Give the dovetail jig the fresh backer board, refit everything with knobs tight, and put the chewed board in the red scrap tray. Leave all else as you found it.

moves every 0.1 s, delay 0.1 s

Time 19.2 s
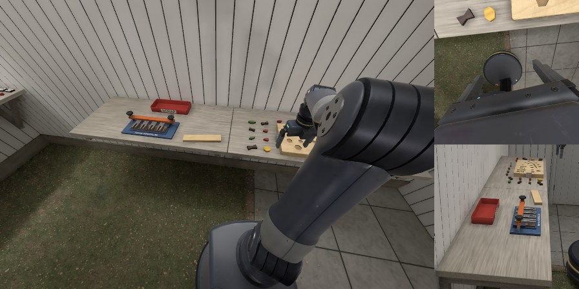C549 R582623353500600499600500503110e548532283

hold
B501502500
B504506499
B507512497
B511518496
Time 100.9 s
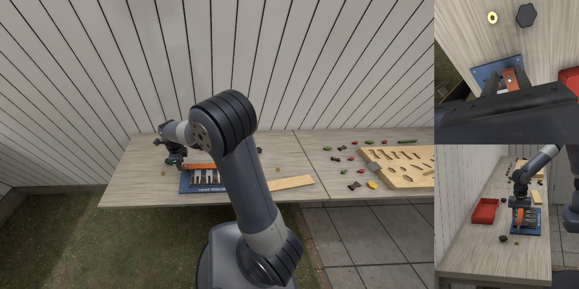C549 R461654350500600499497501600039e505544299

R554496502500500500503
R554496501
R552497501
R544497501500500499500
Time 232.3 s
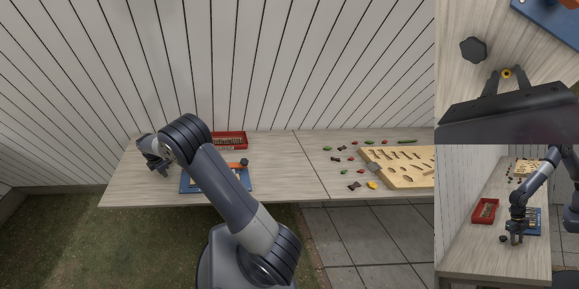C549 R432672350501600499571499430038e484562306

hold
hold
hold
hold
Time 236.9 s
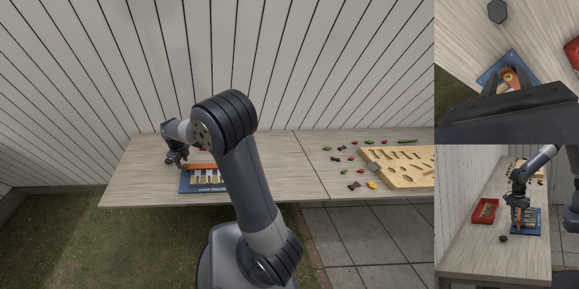C549 R458655354501600499539500592046e504545301

R458512525500492500506
R459514524500493501500
R464513521500494501500
R477512513501496501500
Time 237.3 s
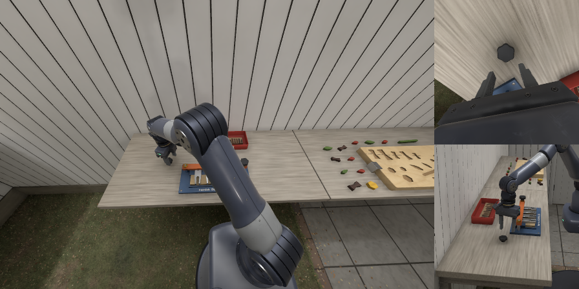C549 R441660364501600499529501596054e492557310

R489510506501497500500
R497505502
R500502500500500501500
hold
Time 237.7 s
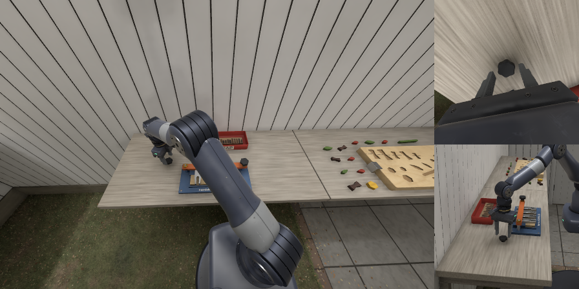C549 R436664367501600499525500597054e487565313

hold
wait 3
R501505499
R501511499
R501513499
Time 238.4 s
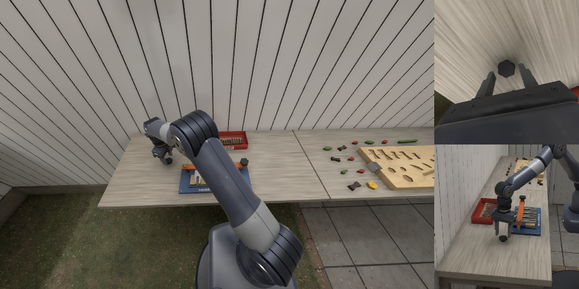C549 R436665367500600499525501597054e487565314

R501511499
R501507499
hold
hold
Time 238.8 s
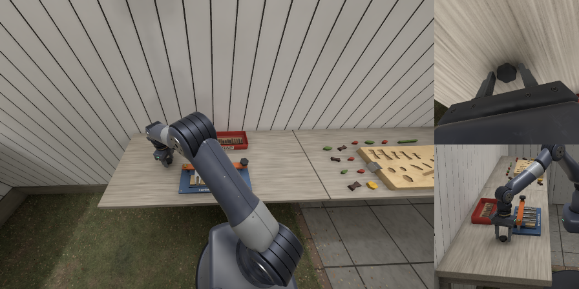C549 R436670367500600499525501597054e486567315

R501499499500500500460
R501499499500500500460
R500499500500500500460
R500499500500500500460
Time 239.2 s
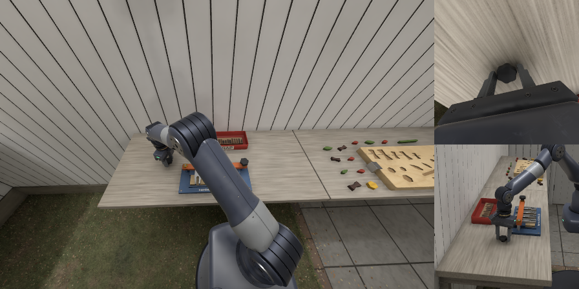C549 R436670367500600499525501597043e486567315

R501499499500500500490
R501499499500500500490
R501499499501500500490
hold
R501499499500500500500
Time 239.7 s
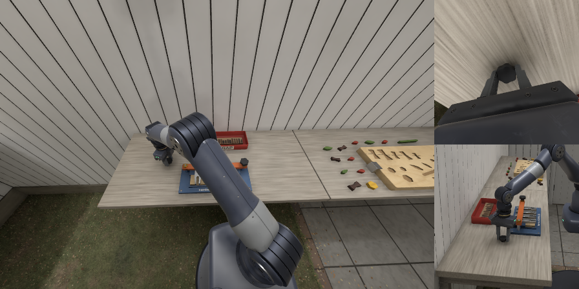C549 R436670367500600500525500597038e486567315

hold
hold
hold
hold
R501493500
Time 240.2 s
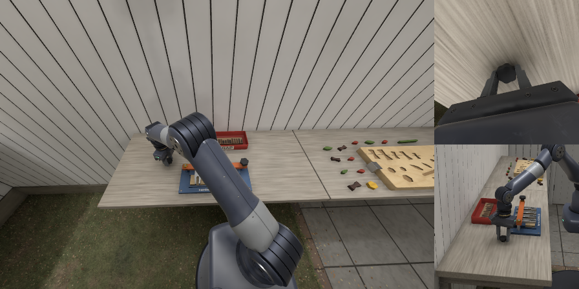C549 R436670367501600500525500597038e486567315

R502486499
R506476496500499500500
R513471492500498500500
R525470486500496500500
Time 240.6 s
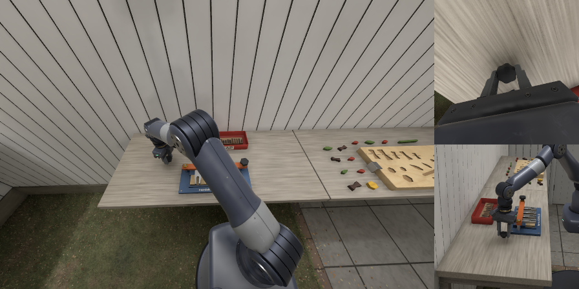C549 R438663366500600500524500597038e488564313

R536475479500494500500
R541476476500493500500
R542477476500493500500
R536480479500493499500
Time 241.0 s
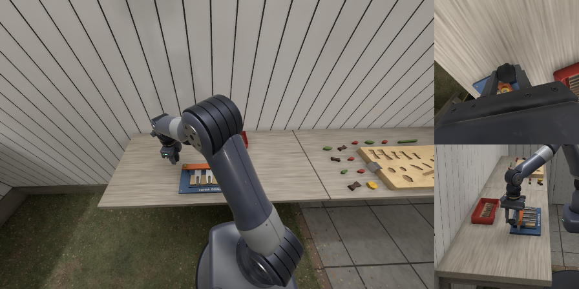C549 R452652357500600500515500599038e499550304

R528485483499495499500
R518494490499497500500
R510502495
R504504498500499500500
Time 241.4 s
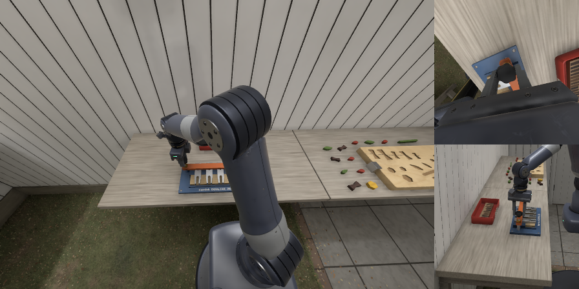C549 R463647351500600499509501600038e508542297

hold
hold
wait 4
R502503500
R502506499
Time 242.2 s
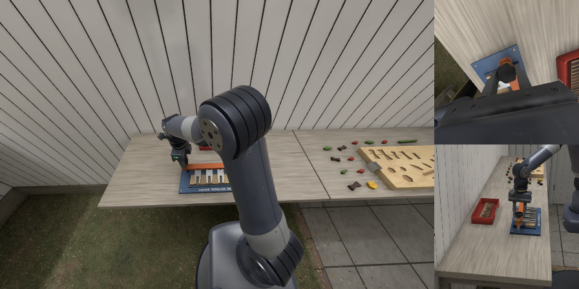C549 R463648351500600499508501600038e508542297

R502508499
R501507500500504500500
R501504500500523500500
R502501499500543500500
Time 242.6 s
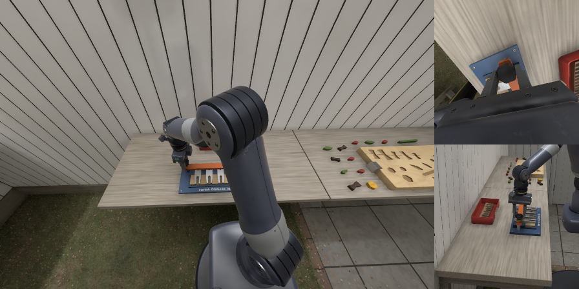C549 R463652351500600499510501599038e507543298

R501501499500553500500
R501501499500555500500
R501501499500555500500
R501501499500555500500
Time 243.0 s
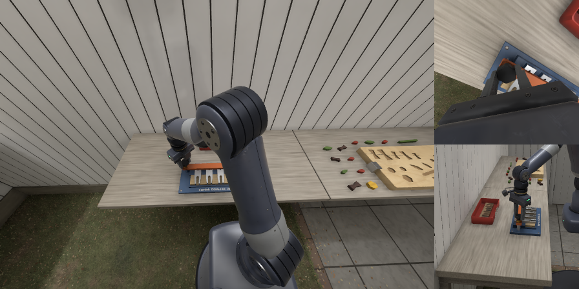C549 R463652351500600499574500568038e507543298

R501501499500556500500
R501501499500555500500
R501501499500555500500
R501501500500556500500
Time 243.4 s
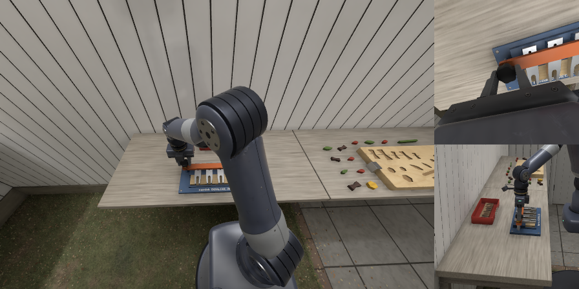C549 R463652351500600500600500493038e507543298

R501501500500555500500
R501501500500555500500
R501501500500556500500
R501501500500556500500
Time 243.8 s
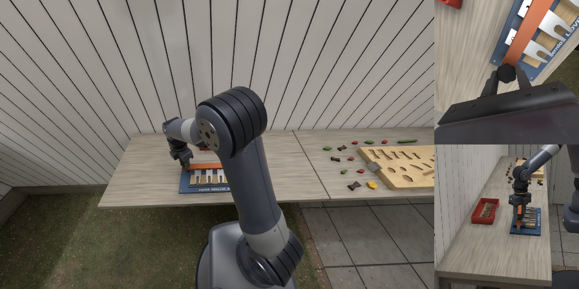C549 R463652351500600500563500422038e507543298

R501501500500555500500
R501501500500555501500
R501501500500555501500
R502501500500552501500
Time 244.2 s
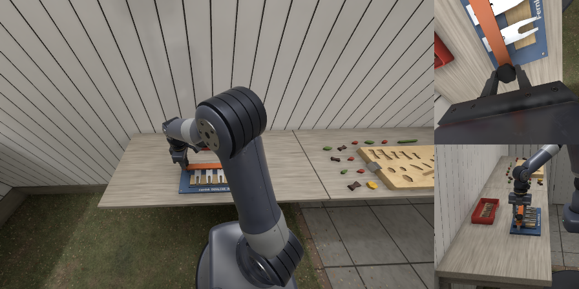C549 R463652351501600500485500401038e507543298

R501498500500533501500
R501496500500512501500
R501495500500503501500
hold
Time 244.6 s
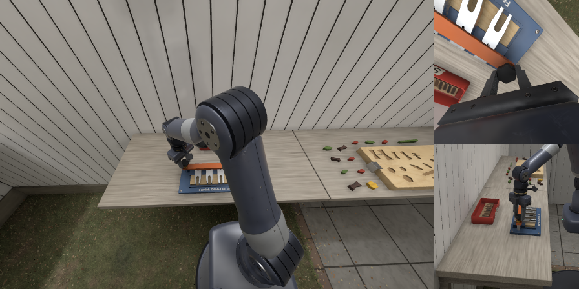C549 R463652351501600500440500420038e507543298

hold
R502497499500499500510
R502499499500494500500
R501500499500474501500
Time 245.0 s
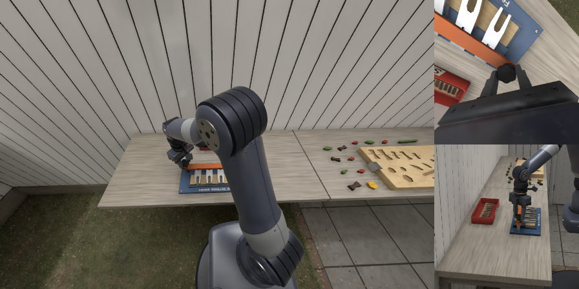C549 R463651351501600500440500420043e507543298

R501501499500453501500
R501500499500442500500
R501500499500440500500
R501500500500441500500
